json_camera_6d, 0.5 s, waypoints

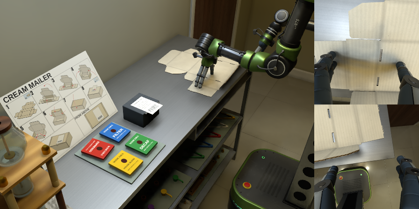R 541 -272 1778, -23 56 79, 60 -56 57, 126, tips 0 -74 146, 12 74 147, -12 74 147. L 246 -133 1651, -5 79 61, 56 -48 67, 126, tips 0 76 145, 12 -74 147, -12 -74 146. Base. Camera 891, 0 -80 -59
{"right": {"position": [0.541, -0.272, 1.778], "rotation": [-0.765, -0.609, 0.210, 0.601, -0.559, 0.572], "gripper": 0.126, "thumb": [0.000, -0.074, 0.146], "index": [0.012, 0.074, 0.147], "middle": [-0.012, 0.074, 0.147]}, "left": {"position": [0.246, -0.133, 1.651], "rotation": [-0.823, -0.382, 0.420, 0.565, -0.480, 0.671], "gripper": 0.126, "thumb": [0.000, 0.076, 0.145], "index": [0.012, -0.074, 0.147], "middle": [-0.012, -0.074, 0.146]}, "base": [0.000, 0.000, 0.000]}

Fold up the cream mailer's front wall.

{"right": {"position": [0.527, -0.306, 1.812], "rotation": [-0.805, -0.485, 0.342, 0.588, -0.576, 0.568], "gripper": 0.126, "thumb": [0.000, -0.075, 0.145], "index": [0.012, 0.074, 0.147], "middle": [-0.012, 0.074, 0.147]}, "left": {"position": [0.247, -0.126, 1.652], "rotation": [-0.818, -0.380, 0.432, 0.572, -0.455, 0.683], "gripper": 0.118, "thumb": [0.000, 0.067, 0.148], "index": [0.012, -0.074, 0.147], "middle": [-0.012, -0.073, 0.148]}, "base": [0.000, 0.000, 0.000]}
